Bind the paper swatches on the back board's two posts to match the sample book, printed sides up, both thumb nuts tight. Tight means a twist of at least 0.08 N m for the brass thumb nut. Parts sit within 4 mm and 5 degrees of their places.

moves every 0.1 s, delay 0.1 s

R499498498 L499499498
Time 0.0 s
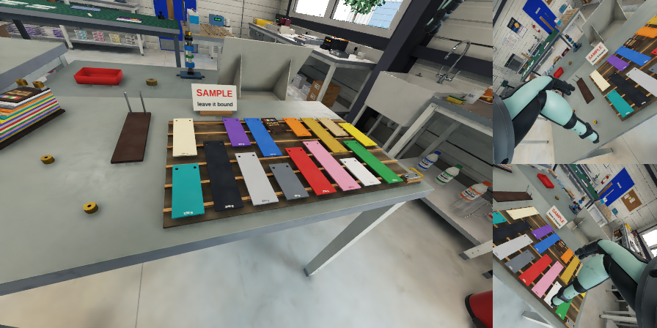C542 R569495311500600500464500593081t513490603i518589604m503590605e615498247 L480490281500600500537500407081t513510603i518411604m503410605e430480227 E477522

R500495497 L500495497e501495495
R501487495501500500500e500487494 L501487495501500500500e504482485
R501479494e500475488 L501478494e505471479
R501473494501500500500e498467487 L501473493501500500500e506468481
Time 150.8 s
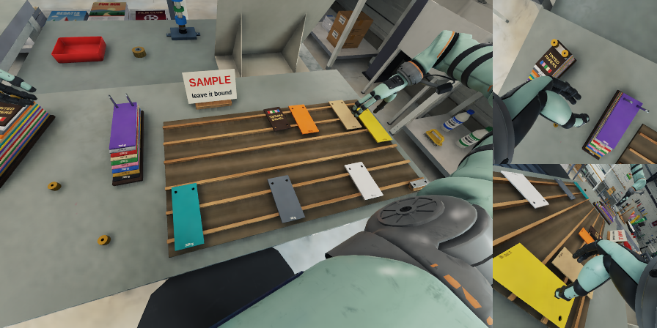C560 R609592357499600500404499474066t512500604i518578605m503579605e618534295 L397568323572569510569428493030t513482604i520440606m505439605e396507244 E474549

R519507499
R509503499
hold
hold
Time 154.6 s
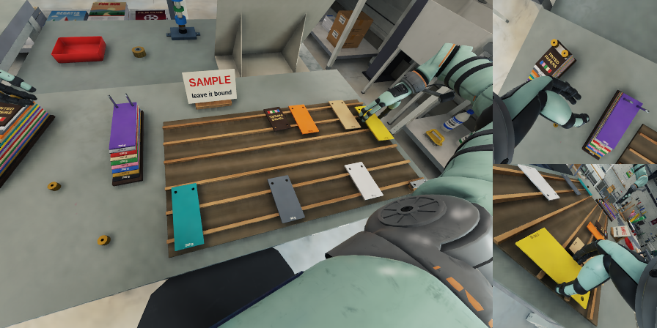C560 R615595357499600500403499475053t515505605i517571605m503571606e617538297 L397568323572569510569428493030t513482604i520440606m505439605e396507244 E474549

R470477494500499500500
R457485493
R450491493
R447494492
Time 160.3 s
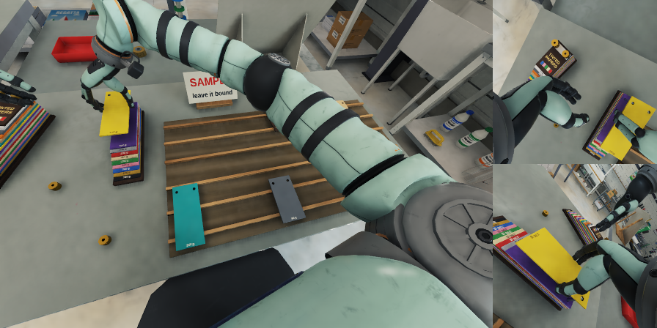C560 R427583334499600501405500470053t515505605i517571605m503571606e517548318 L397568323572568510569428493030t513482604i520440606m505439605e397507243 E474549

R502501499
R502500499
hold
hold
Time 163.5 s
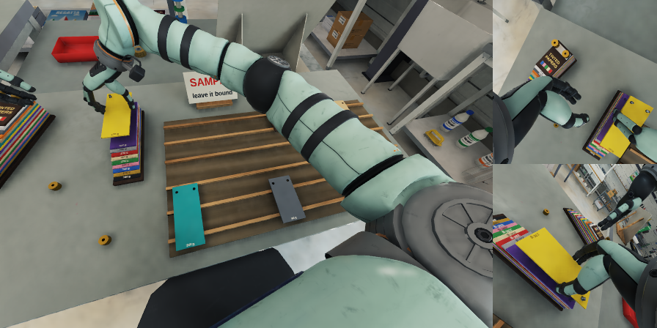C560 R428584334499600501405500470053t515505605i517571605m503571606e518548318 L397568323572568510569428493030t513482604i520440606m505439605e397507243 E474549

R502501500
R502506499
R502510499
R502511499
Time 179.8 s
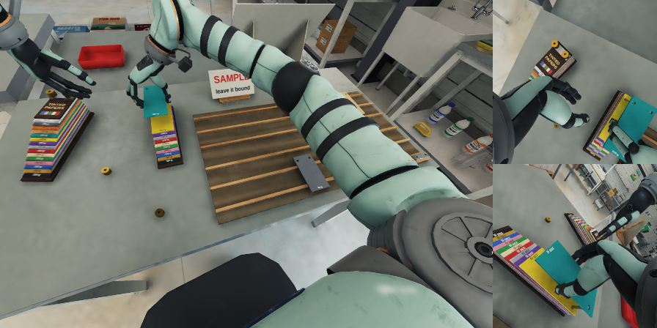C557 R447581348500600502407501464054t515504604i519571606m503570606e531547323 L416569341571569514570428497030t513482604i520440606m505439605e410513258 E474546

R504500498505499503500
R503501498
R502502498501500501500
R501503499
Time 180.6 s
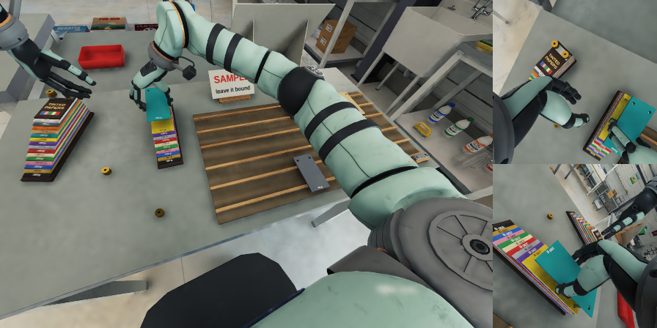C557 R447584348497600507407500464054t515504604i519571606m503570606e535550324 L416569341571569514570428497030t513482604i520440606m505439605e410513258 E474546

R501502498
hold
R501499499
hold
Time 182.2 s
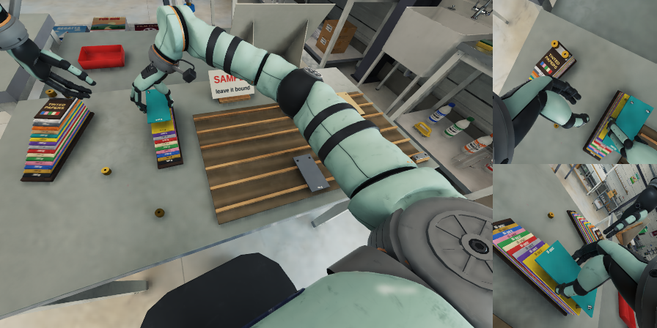C557 R447586348497600507407500464054t515504604i519571606m503570606e534550324 L416569341571569514570428497030t513482604i520440606m505439605e410513258 E474546

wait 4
R501499498
R501501498
R501505499
R501508499
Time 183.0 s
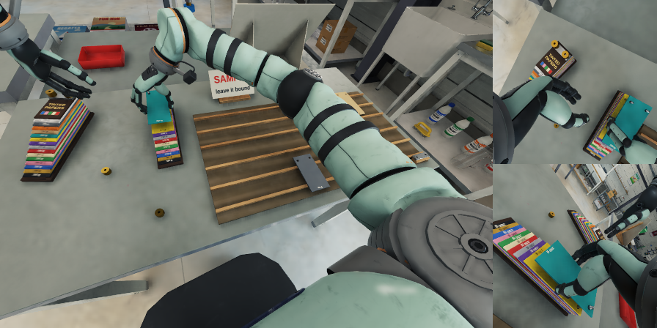C557 R447586348497600507407500464054t515504604i519571606m503570606e534551324 L416569341571569514570428497030t513482604i520440606m505439605e410513258 E474546

R501509498
R501509498
R501505499
R501501499
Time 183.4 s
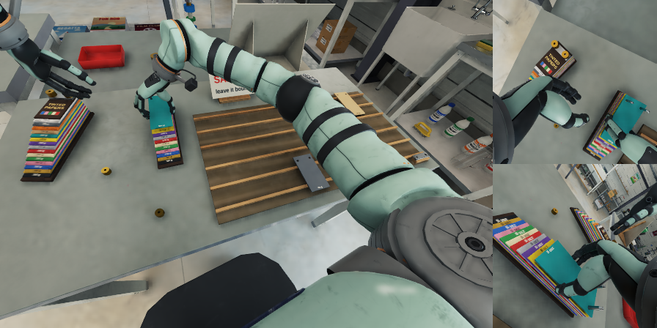C557 R447591348497600507407500464054t515504604i519571606m503570606e535553324 L416569341571569514570428497030t513482604i520440606m505439605e410513258 E474546

hold
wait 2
R501499499
hold
hold
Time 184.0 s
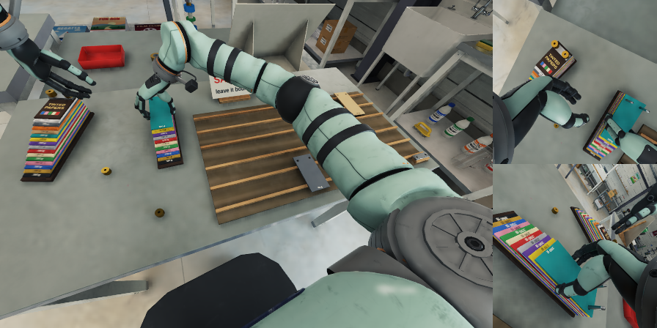C557 R447591348497600507407500464054t515504604i519571606m503570606e535554324 L416569341571569514570428497030t513482604i520440606m505439605e410513258 E474546

hold
Rt500505500i500498500m500497500
Rt500501500i500499500m500499500
Rt500499500i500501500m500501500
Rt500499500i500502500m500502500
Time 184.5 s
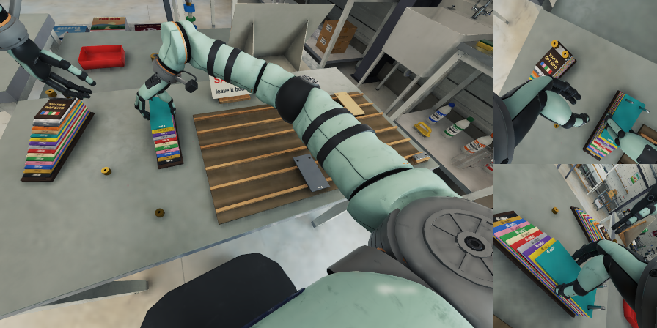C557 R447591348497600507407500464056t515503604i519572606m503571606e535554324 L416569341571569514570428497030t513482604i520440606m505439605e410513258 E474546

Rt500498500i500503500m500503500
Rt500497500i500503500m500503500
Rt499494500i500507500m500509500
Rt499496500i499506500m500507499
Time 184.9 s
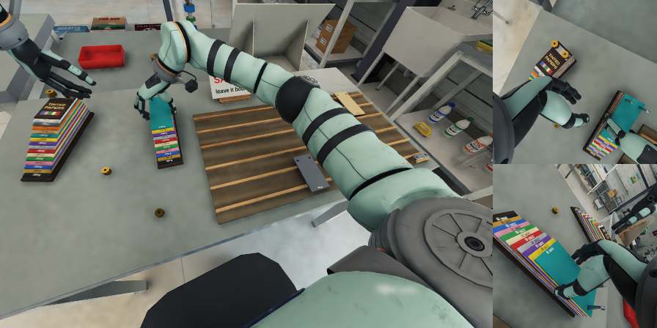C557 R447591348497600507407500464061t515501604i519575606m503574606e535554324 L416569341571569514570428497030t513482604i520440606m505439605e410513258 E474546

Rt499498500
Rt499500500
Rm501501500
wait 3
R501494498
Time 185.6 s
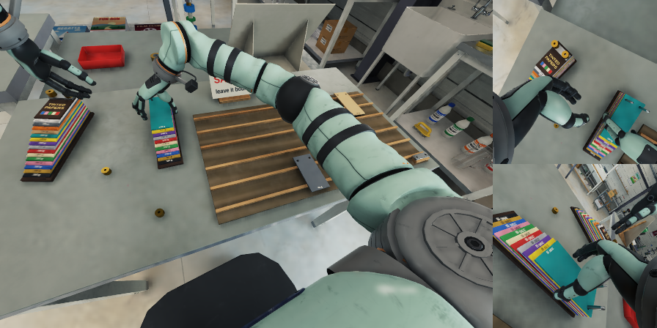C557 R447591348497600507407500464071t513497604i518580606m504581605e535554324 L416569341571569514570428497030t513482604i520440606m505439605e410513258 E474546

R502488498
R505481500
R511474502
R518471505
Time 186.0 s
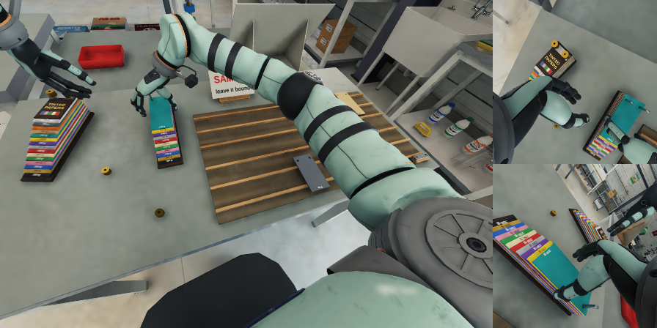C557 R448587348497600507407499464071t513497604i518580606m504581605e535551324 L416569341571569514570428497030t513482604i520440606m505439605e410513258 E474546

R523470507
R523474506
R517482504
R510489502
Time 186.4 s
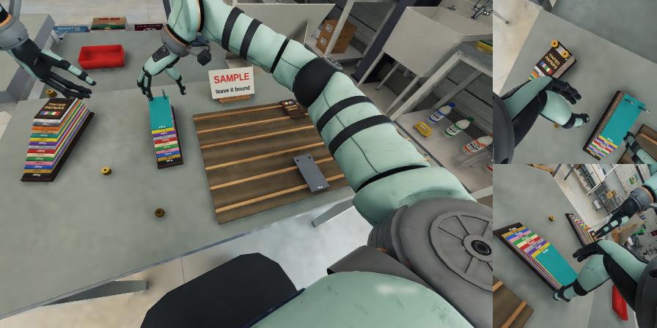C557 R457575352496600507407499464071t513497604i518580606m504581605e543545327 L415569341571569514570428497030t513482604i520440606m505439605e410513258 E474546

R504494500
hold
hold
hold
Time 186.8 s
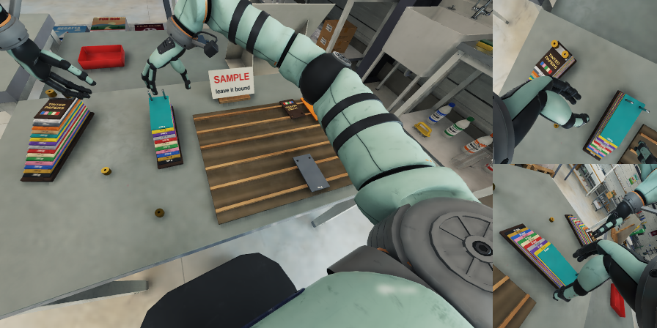C557 R459573352497600507407499464071t513497604i518580606m504581605e544544327 L416569341571569514570428497030t513482604i520440606m505439605e410513258 E474546

B504492503
B511478507
B517466510
B520458513
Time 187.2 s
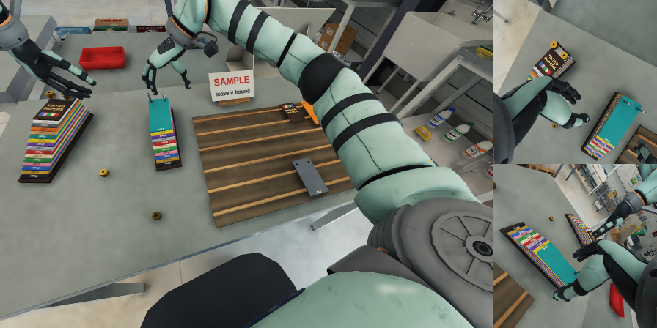C556 R460572353497600508407500464071t513497604i518580606m504581605e546544329 L416569342571568515569428497030t513482604i520440606m505439605e412513261 E474546

B522455514
B520458512
B515468509
B509482506
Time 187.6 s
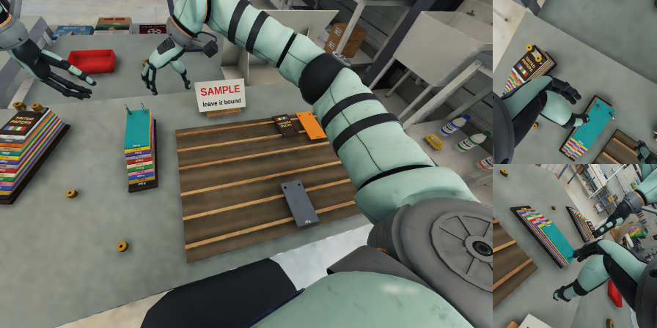C557 R459573352496600506407499464071t513497604i518580606m504581605e542543323 L415569340571569514570429497030t513482604i520440606m505439605e408512256 E474546

hold
hold
hold
hold
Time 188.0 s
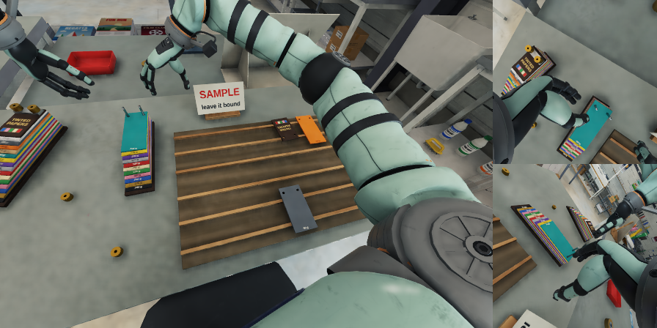C557 R459572352497600507407500463071t513497604i518580606m504581605e545544328 L416568341571569515570428497030t513482604i520440606m505439605e410512259 E474546

hold
hold
hold
hold
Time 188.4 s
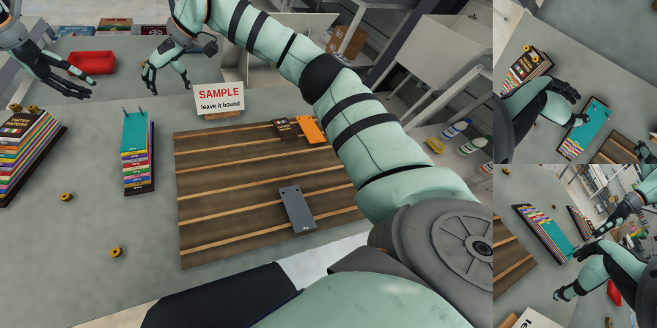C557 R459573352497600507407499464071t513497604i518580606m504581605e544544326 L416569341571569514570428497030t513482604i520440606m505439605e410513258 E474546

R508499498t499502500m500499500 L497498492
R519501500t500506501i500499500 L494499487500501500500
R531503502499501500500t500501500i500500499 L489499480500502500500
R542505503 L484498473500503500500
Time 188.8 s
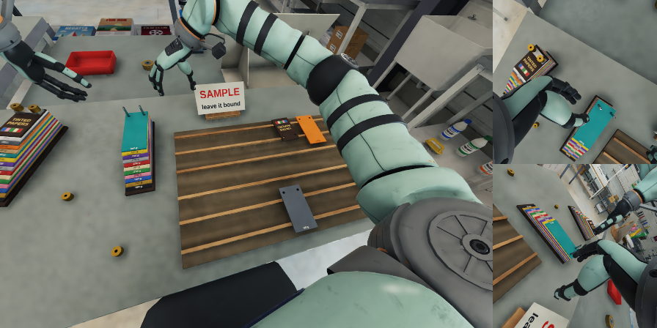C557 R467574353497600507407499464067t513501605i518579606m504580605e552545328 L412569336571569514570428496030t513482604i520440606m505439605e406510254 E474546

R548505503499501499500 L482498469500503500500
R551505503499501499500 L483498470500503500500
R552506503499501499500 L487499477499503500500
R553506504499501499500 L491499485
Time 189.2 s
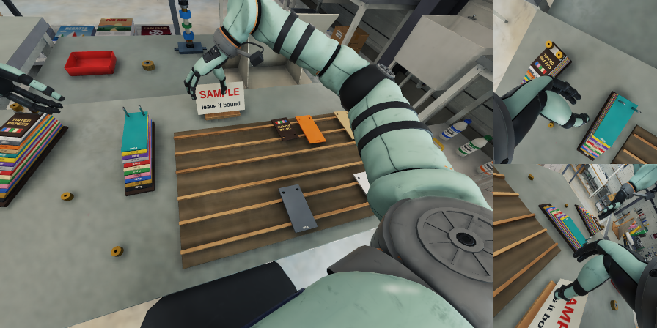C557 R489577355497600506406500466069t513499604i518580605m504580605e572547326 L405569324572569510569428493030t513482604i520440606m505439605e398507243 E474546

R553507505498501499500 L496499493
R553506504498501500500
R553506504499501500500
R553506503499501499500 L500498498
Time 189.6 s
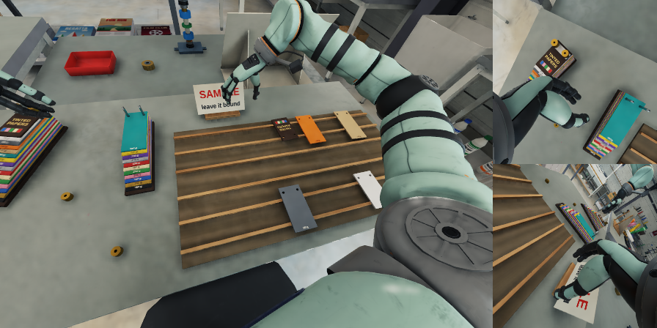C557 R512580357497600505405499468069t513499604i518580605m504580605e590547320 L404569323572569510569428493030t513482604i520440606m505439605e397507242 E474546

R552505503499501499500
R551505503499501499500
R551506504499501499500
R552506504499501499500
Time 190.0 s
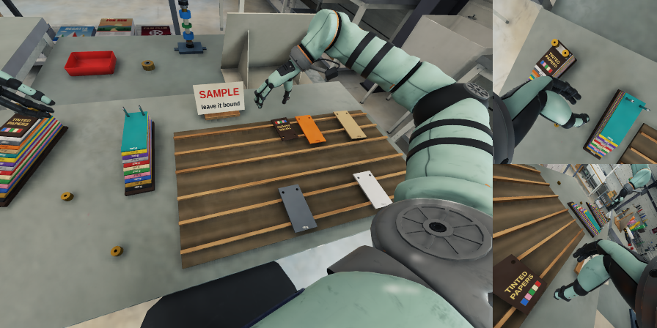C557 R532583359498600504405499469069t513499604i518580605m504580605e600544314 L404569323572569510569428493030t513482604i520440606m505439605e397507242 E474546

R552506503498502499500
R552506503
R552505503499501499500
R551505503
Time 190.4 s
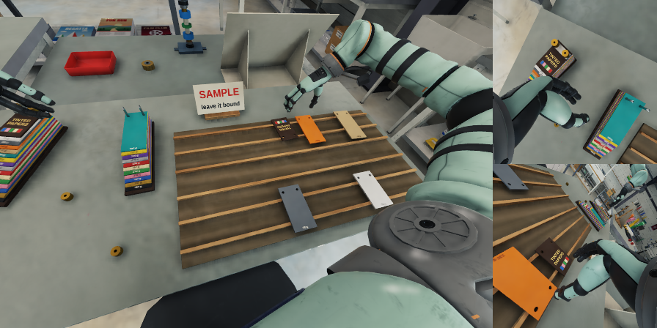C557 R555586362498600502404499471069t513499604i518580605m504580605e609540306 L404569323572569510569428493030t513482604i520440606m505439605e397507242 E474546

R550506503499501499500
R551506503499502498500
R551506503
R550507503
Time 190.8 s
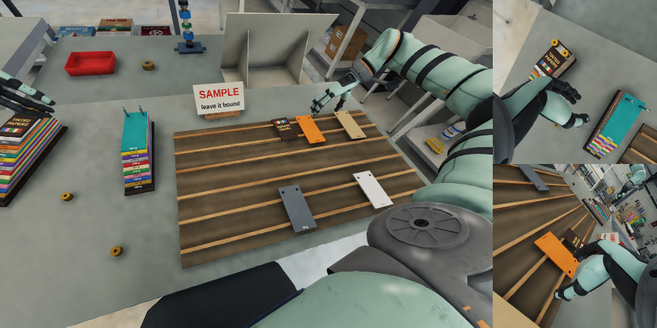C557 R581590364499600501404499473069t513499604i518580605m504580605e613538301 L404569323572569510569428493030t513482604i520440606m505439605e397507242 E474546

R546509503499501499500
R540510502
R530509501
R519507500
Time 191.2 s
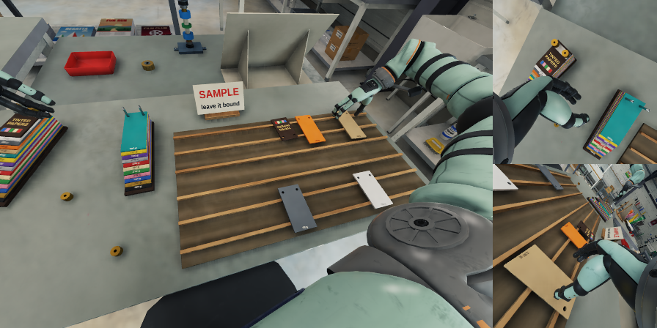C557 R599594366499600500403499474069t513499604i518580605m504580605e611542303 L404569323572569510570428493030t513482604i520440606m505439605e396507242 E474546

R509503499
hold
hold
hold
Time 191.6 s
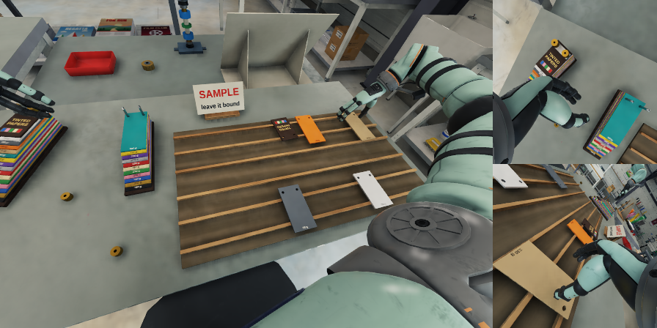C557 R601595366500600500403500474069t513499604i518580605m504580605e611543304 L404569323572569510569428493030t513482604i520440606m505439605e396507242 E474546

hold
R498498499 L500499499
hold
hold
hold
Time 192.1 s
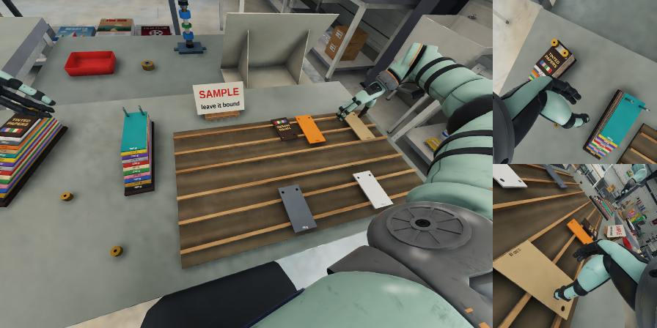C557 R601595366500600500403500474069t513499604i518580605m504580605e610543304 L404569323572569510569428493030t513482604i520440606m505439605e397507242 E474546

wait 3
R506499498
R512499498500499500500
R514498498
R513498498501499500500
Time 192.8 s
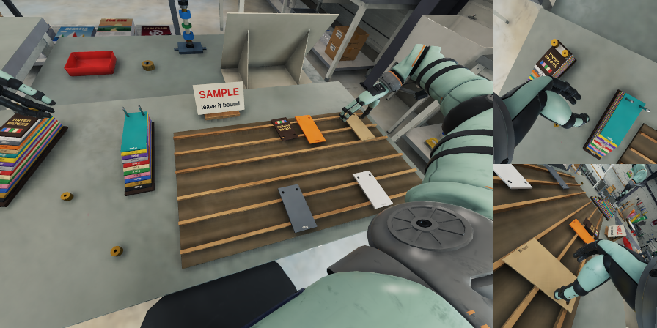C557 R605595366500600500404500473069t513499604i518580605m504580605e609544306 L404569323572569510569428493030t513482604i520440606m505439605e397507242 E474546

R507498498
hold
hold
hold
hold
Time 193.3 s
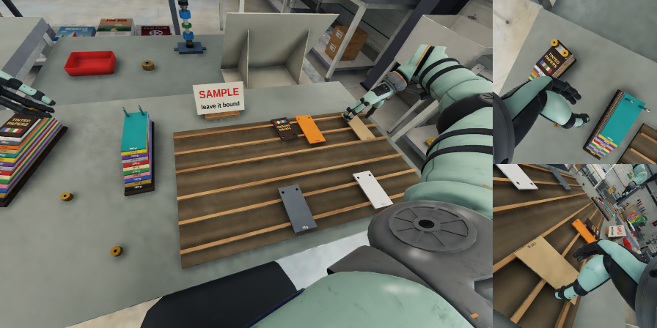C557 R607595366500600501404500473069t513499604i518580605m504580605e608544307 L404569323572569510569428493030t513482604i520440606m505439605e397507242 E474546

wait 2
R500503498
R500508498
R499509498500499499500
R499507498
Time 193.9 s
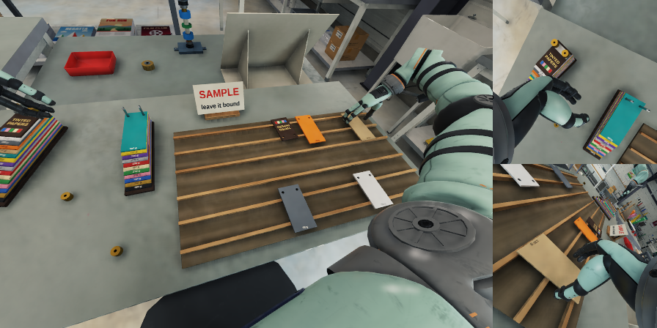C557 R608599366500600500404500472069t513499604i518580605m504580605e608546307 L404569323572569510569428493030t513482604i520440606m505439605e397507242 E474546

R499503498500500500500
hold
hold
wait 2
Rt501512500i500490501m500491500
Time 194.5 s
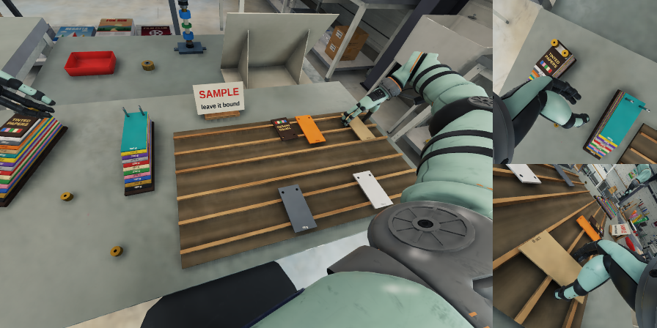C557 R608600366500600500404500472069t513499604i518580605m504580605e607547308 L404569323572569510569428493030t513482604i520440606m505439605e397507242 E474546

hold
Ri500491500m500491500
Rt501507500i499492500m500492500
Rt502512500i499490500m499491499
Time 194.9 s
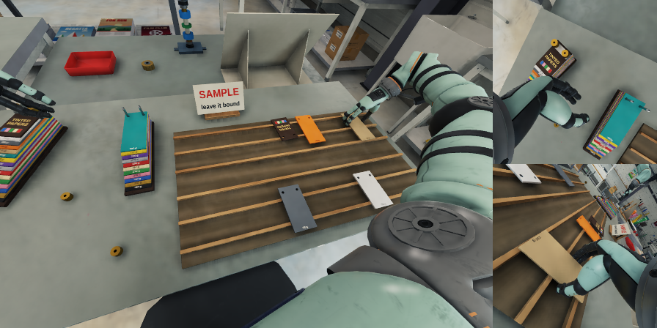C557 R608600366500600500404500472055t514506604i518572605m504573606e607547308 L404569323572569510569428493030t513482604i520440606m505439605e397507242 E474546

Ri499490500m499490499
Ri500490499m499490498
Ri500490499m500490498
Ri501490499m501490498
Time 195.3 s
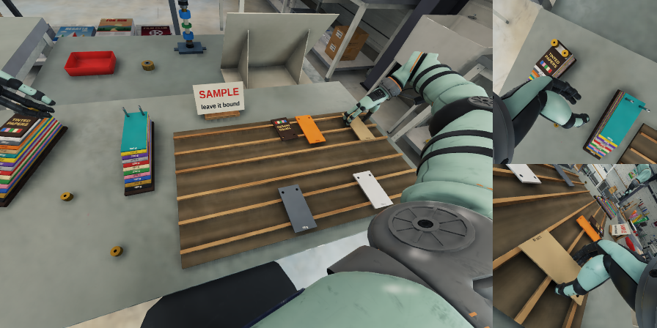C557 R608600366500600500404500472053t516503605i517569606m502569605e607547308 L404569323572569510569428493030t513482604i520440606m505439605e397507242 E474546

hold
hold
R499492498
R498485497
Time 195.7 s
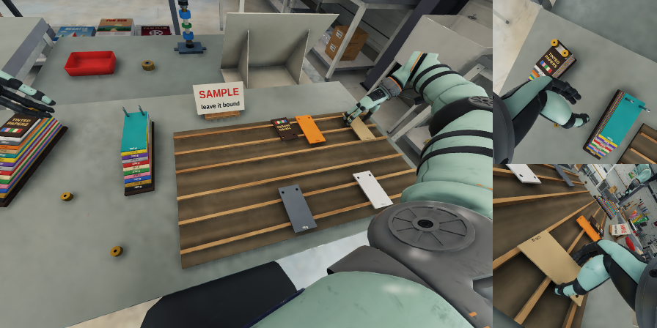C557 R608600366500600500404500472053t516503605i518569605m503568605e607547308 L404569323572569510569428493030t513482604i520440606m505439605e397507242 E474546

R491478496
R481475495
R467479493
R456487491
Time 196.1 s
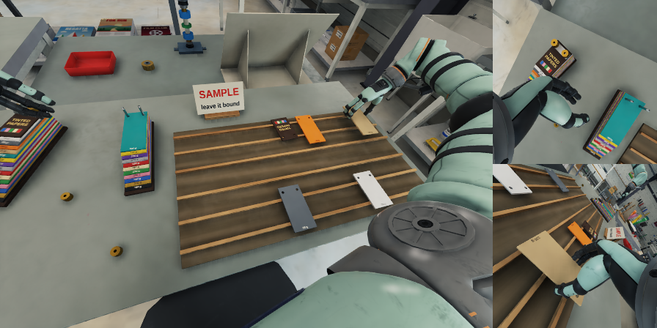C557 R602591366501600500404501472053t516503605i518569606m503568605e610541305 L404569323572569510569428493030t513482604i520440606m505439605e396507242 E474546

R450492490500499501500
R447494490
R448494490
R448494490499500501500
